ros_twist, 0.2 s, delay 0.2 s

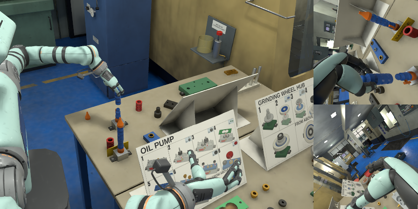R 455 -358 1327, 58 81 -7, 81 -59 -7, 81, tips 13 -10 103, 18 89 104, 3 90 105. L 443 339 1056, 40 20 -89, -44 90 0, 17, tips 13 -23 104, 20 -53 105, 4 -53 105. Base. Camera 148 -716 1788, 34 74 -59, 92 -38 6

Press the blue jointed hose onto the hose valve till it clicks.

right_twist: {linear: {x: 0.000, y: 0.000, z: 0.000}, angular: {x: 0.00, y: 0.00, z: 0.00}}
right_gripper: {position: 0.081}
right_thumb: {thumb_x: 0.000, thumb_y: 0.000, thumb_z: 0.000}
right_index: {index_x: 0.000, index_y: 0.000, index_z: 0.000}
right_middle: {middle_x: 0.000, middle_y: 0.000, middle_z: 0.000}
left_twist: {linear: {x: 0.002, y: 0.005, z: -0.056}, angular: {x: -0.01, y: 0.03, z: 0.00}}
left_gripper: {position: 0.002}
left_thumb: {thumb_x: 0.000, thumb_y: 0.000, thumb_z: 0.000}
left_index: {index_x: 0.000, index_y: 0.000, index_z: 0.000}
left_middle: {middle_x: 0.000, middle_y: 0.000, middle_z: 0.000}
cmd_vel: {linear: {x: 0.000, y: 0.000}, angular: {z: 0.00}}
